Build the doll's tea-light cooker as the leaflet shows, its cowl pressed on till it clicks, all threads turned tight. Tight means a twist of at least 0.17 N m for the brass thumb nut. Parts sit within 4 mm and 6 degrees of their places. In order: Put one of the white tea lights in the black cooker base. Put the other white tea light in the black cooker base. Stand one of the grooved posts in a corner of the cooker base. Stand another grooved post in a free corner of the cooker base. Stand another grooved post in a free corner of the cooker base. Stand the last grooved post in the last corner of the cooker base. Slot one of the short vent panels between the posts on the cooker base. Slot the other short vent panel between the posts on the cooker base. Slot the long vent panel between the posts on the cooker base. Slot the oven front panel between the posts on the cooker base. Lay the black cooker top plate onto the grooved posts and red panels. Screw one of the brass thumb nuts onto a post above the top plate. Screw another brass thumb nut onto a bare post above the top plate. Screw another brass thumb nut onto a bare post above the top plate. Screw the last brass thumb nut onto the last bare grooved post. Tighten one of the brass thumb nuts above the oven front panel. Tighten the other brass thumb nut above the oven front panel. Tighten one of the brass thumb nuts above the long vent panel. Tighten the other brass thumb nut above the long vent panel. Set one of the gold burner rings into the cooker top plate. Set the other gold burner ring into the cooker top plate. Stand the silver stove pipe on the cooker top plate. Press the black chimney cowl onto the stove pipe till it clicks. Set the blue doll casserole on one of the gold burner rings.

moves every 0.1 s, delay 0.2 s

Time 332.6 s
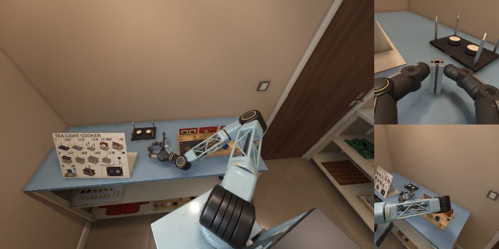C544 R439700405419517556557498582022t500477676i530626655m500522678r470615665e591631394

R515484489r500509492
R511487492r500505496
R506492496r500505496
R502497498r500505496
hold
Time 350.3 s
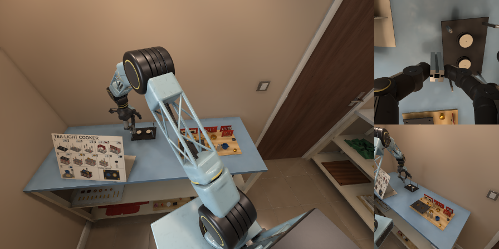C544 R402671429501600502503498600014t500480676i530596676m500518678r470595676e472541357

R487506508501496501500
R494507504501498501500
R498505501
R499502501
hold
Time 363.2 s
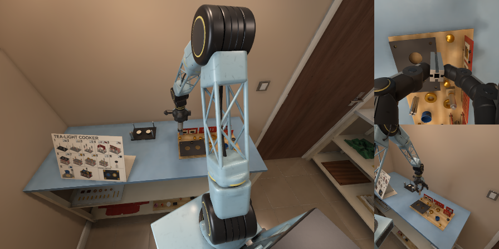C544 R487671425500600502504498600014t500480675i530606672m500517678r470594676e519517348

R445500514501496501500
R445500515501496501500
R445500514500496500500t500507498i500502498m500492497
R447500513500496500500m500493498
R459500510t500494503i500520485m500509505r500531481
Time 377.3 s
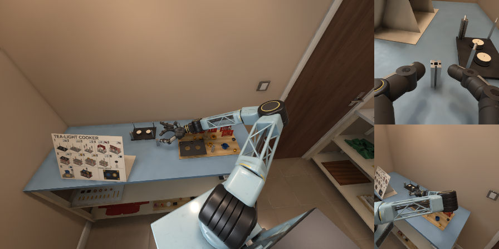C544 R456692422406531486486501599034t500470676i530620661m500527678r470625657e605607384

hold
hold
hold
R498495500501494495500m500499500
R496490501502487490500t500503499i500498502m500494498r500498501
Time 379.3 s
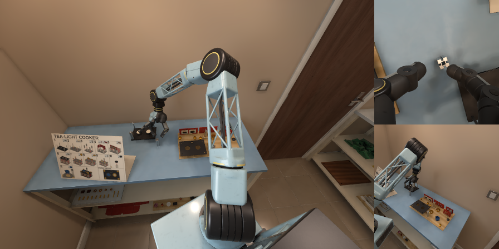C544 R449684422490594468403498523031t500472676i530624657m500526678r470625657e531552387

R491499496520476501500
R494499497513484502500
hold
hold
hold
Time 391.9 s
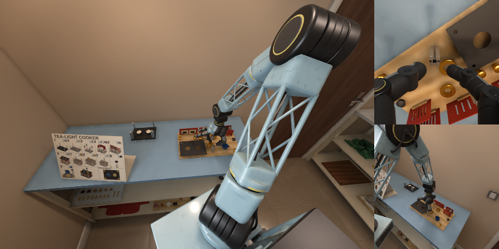C544 R546684405497600502414497550030t500472676i530625657m500526678r470625657e567519341

R501506501
R501513502
R501519501
R501521501500499500500
R501521500
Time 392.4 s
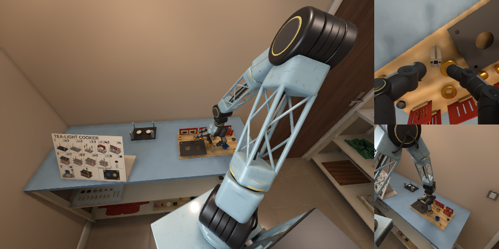C544 R546685405498600501414497550030t500472676i530625657m500526678r470625657e568520344

R500518501
R500513500
R500508499
R500504499
hold
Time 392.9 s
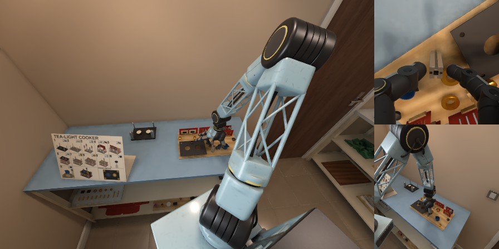C544 R546696405497600501413497549030t500472676i530625657m500526678r470625657e568525351

hold
hold
Rt500502500m500498500
Rt500506500m500495500
Rm500491500
Rt500506500m500495500
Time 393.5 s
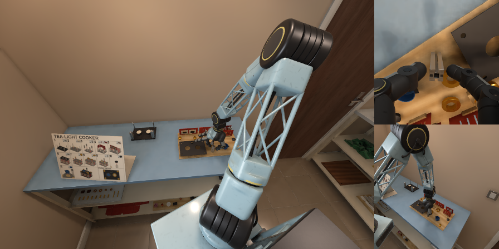C544 R546697405498600501413497550030t500472676i530625657m500525678r470625657e568526352

Rt500506500m500495500
Rt500501499m500498499
Rt500504498i500498501m500491497r500498501
Rt500508497i500494505m500485494r500495505
Rt500511496i500493506m500482493r500493506
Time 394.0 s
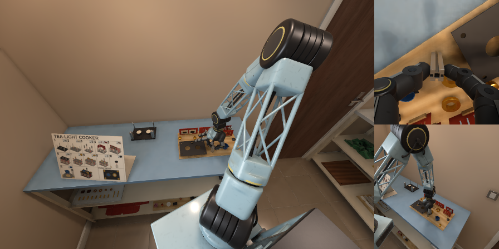C544 R547697405498600501413497550017t500479676i530625657m500519679r470625657e568526352

Ri500492506r500492506
R500499500t500512496i500492506m500483493r500492506
R499492500i500492506r500492506
R498483501i500492505r500492505
R494472502500499500500t500511496i500492505r500492505
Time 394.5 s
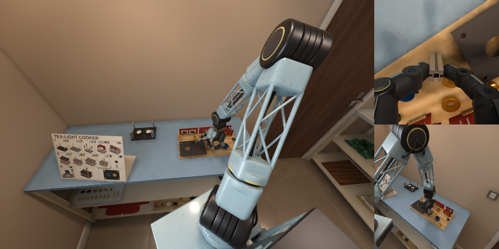C544 R546697405498600501413497550014t500479676i530616664m500517678r470616664e568526352

R490465505500498500500i500492505r500492505e499485476
R479462510500497500500i500492505r500492505e495486479
R469463516500495500500
R459470521499494500500
R454478524499494500500
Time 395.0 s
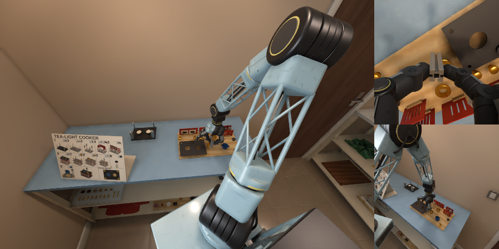C544 R543685406498600502412497548014t500479676i530604672m500517678r470604672e566519343

R452485525500493500500
R451490525500493501500
R450494525500492501500
R450497526500492501500
R450499526500492500500
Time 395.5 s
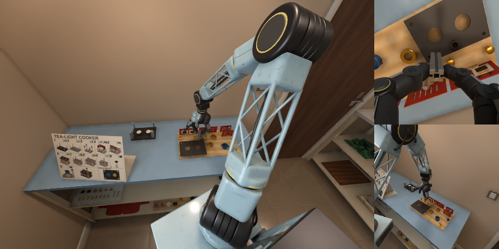C544 R519672419498600501407498537014t500479676i530599675m500517678r470599675e558519347

R450499525501492500500e484517528
R450499525501492500500
R450500525501492501500
R450500526501491501500
R450500526500491501500
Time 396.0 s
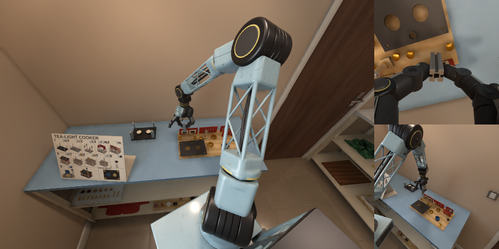C544 R493671432498600500403498523014t500479676i530599675m500517678r470599675e549527362

R450499525500492500500
R449500525501492500500
R449500525501492501500e474525524
R450500525501493501500e475527524
R452500525501493501500
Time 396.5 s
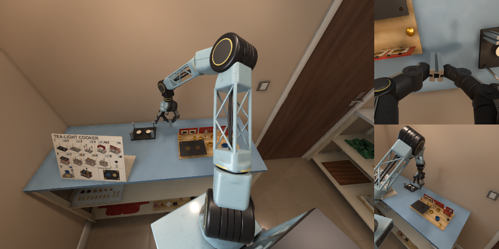C544 R466671445498600500400498508014t500479676i530599675m500517678r470599675e536539376

R451499524501493500500
R456499522501494500500
R461500519501496500500
R470502516501497501500
R475503512501497501500
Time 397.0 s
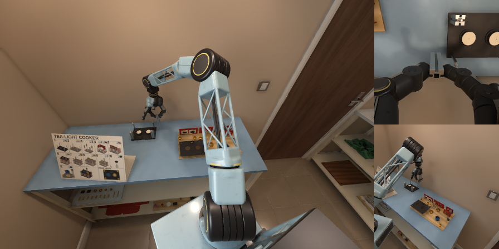C544 R441671458498600499400498495014t500479676i530599675m500517678r470599675e521553387

R485505508
R492507504
R497505502
R499502501
hold
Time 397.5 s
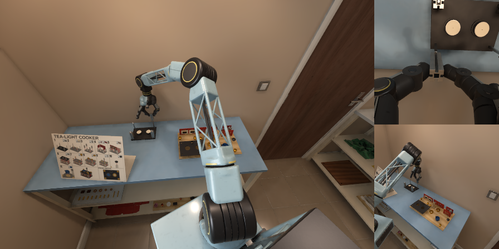C544 R430673464497600500400497491014t500479676i530599675m500517678r470599675e512561391

hold
R501501500
R501502500
R501503500499499500500
R501503500
R501504500
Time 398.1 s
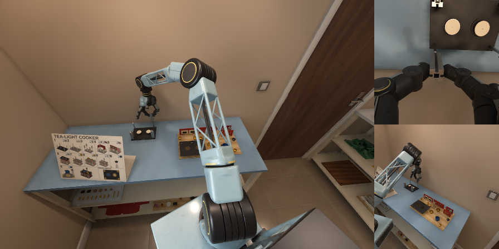C544 R430674464497600500400497491014t500479676i530599675m500517678r470599675e512562391

R500505500
R500506500
R500506500
R500506499
R500505499
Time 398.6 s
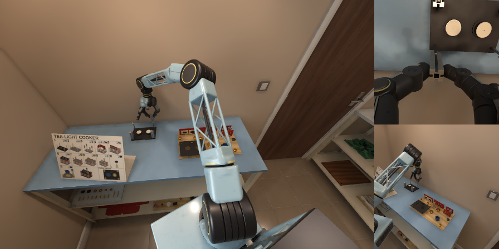C544 R430677464497600499400497491014t500479676i530599675m500517678r470599675e512563392

R500505500
R500504500
R500503500
hold
hold
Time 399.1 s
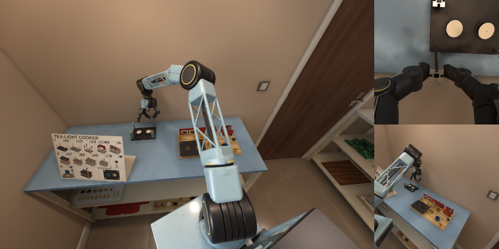C544 R430680464497600499400497491014t500479676i530599675m500517678r470599675e511565393

hold
R500504500e503504503
R500510500
R501518500
R500521500
R500522500
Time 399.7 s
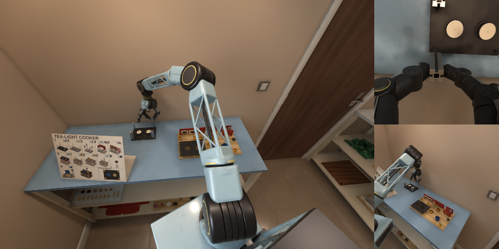C544 R430682464497600499400497491014t500479676i530599675m500517678r470599675e512566394

R500521500
R500520500
R500517500
R500511500
R500506500
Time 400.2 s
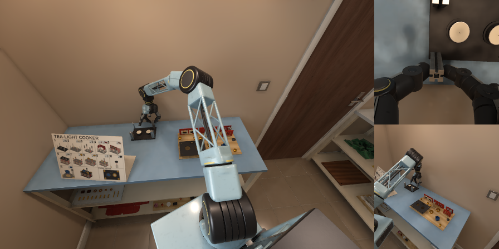C544 R430693464497600499400497491014t500479676i530599675m500517678r470599675e510572396

R500503500
hold
hold
hold
Rt500506498m500491497
